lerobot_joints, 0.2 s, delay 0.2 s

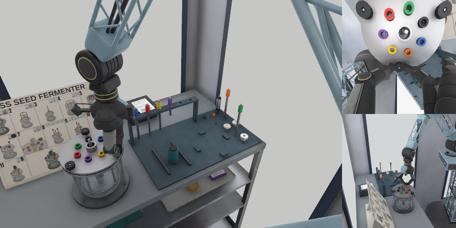R joints -25 34 15 112 -17 35 64, 551 369 196, 3 0 -100, 98 -20 3, 19, tips 0 -21 175, 30 113 167, 0 21 177, -30 113 167. Torso joints 646. Camera 2 285 690, 81 -12 -58, -16 -99 -1
{"j1.pos": -25.3, "j2.pos": 34.4, "j3.pos": 15.2, "j4.pos": 112.0, "j5.pos": -17.3, "j6.pos": 34.6, "j7.pos": 63.9, "grip.pos": 13, "thumb_x.pos": 0.0, "thumb_y.pos": -21.2, "thumb_z.pos": 174.9, "index_x.pos": 30.3, "index_y.pos": 112.8, "index_z.pos": 166.7, "middle_x.pos": 0.0, "middle_y.pos": 21.3, "middle_z.pos": 177.3, "ring_x.pos": -30.3, "ring_y.pos": 112.6, "ring_z.pos": 166.5, "t1.pos": 646.2}

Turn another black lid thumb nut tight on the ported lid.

{"j1.pos": -26.5, "j2.pos": 34.4, "j3.pos": 13.8, "j4.pos": 111.7, "j5.pos": -16.0, "j6.pos": 34.6, "j7.pos": 67.8, "grip.pos": 3, "thumb_x.pos": 0.0, "thumb_y.pos": 12.0, "thumb_z.pos": 157.0, "index_x.pos": 30.3, "index_y.pos": 99.8, "index_z.pos": 174.7, "middle_x.pos": 0.0, "middle_y.pos": -28.7, "middle_z.pos": 146.0, "ring_x.pos": -30.3, "ring_y.pos": 99.4, "ring_z.pos": 174.8, "t1.pos": 646.2}
